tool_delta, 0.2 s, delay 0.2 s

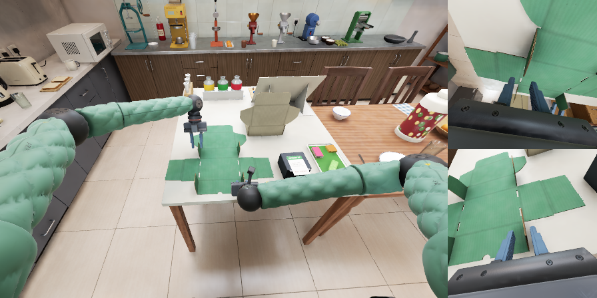R 82 698 470, -3 67 74, 100 1 3, 32. L -137 652 667, 4 86 -50, 100 -3 4, 32. Base. Head -2 45. Camera 745, 0 71 70, 100 0 0

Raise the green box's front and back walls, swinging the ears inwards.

R500500500500500499468 L524503489503491499500 B500500500 E499500
